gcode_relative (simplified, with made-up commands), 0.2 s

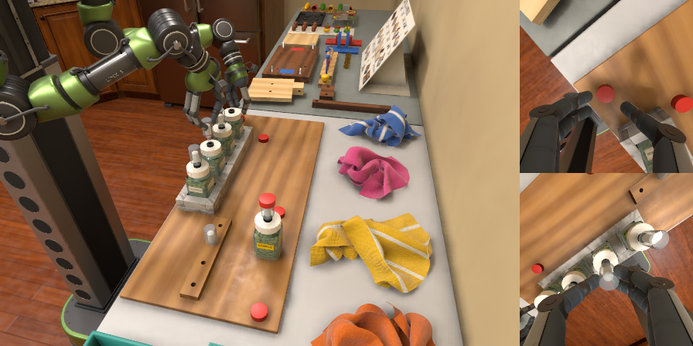R 405 38 196, -2 -4 -100, -50 -87 4, 17, tips 0 -16 144, 12 18 146, -12 18 146. L 382 351 68, 0 0 -100, 77 -64 0, 39, tips 0 28 145, 12 -28 147, -12 -27 146. Base. Camera 740 -679 650, -21 75 -63, 97 25 -3

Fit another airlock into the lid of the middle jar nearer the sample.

T1 G91 G1 X0.0 Y0.6 Z-3.6 A-0.3 B0.0 C0.0 S1.6
T1 M100 (thumb) 0.0 4.9 -3.0
T1 M100 (index) 0.0 -4.7 -2.7
T1 M100 (middle) 0.0 -5.6 -3.0
T2 G91 G1 X0.0 Y0.0 Z0.0 A0.0 B0.0 C0.0 S38.8
